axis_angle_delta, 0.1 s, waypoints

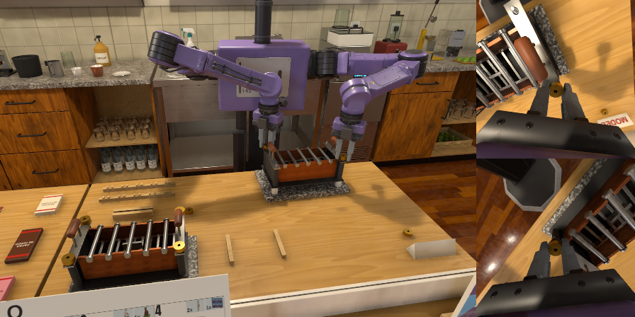R 296 6 142, 0 0 -100, 52 85 0, 24. L 382 253 142, 0 0 -100, 44 90 0, 25. Base. Camera 1268 -112 636, -87 1 -49, 2 100 0

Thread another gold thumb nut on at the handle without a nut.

right position: 0.1 0.0 0.0; rotation: 0.00 0.00 -1.00 62.1; gripper: 2.0
left position: 0.0 0.0 -0.2; rotation: 0.00 0.00 -1.00 62.2; gripper: 2.1
base: -0.1 0.0 0.0
